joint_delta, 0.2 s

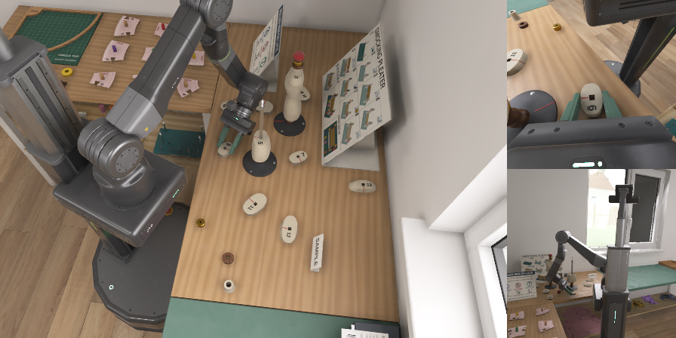R joints -80 68 86 -3 74 -2, 191 314 16, -8 -74 -67, -99 11 0, 40. Torso joints 502. Base. Camera 634 -337 1096, -25 48 -84, 88 47 1

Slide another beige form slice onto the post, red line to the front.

R501473512503512502489 B500500500
